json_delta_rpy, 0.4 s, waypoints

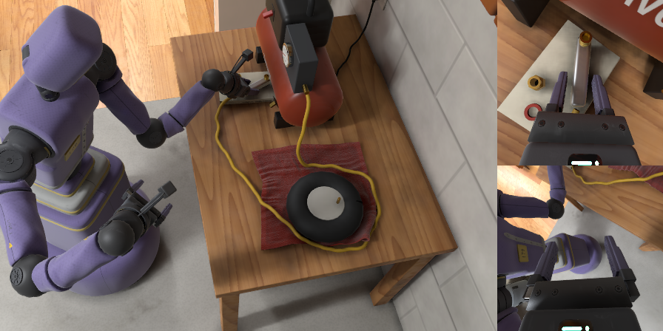R 392 -98 274, -10 79 -61, 91 -18 -38, 68. L 404 445 37, 40 63 -67, 85 -53 0, 36. Camera 732 -472 1232, -17 48 -86, 92 38 3

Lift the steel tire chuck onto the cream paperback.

{"right": {"position": {"x": -0.1, "y": -0.5, "z": -0.2}}, "left": {"position": {"x": -23.9, "y": -20.7, "z": 60.0}, "rotation": {"roll": 0.0, "pitch": -0.1, "yaw": -0.2}, "grip": 1.00}}
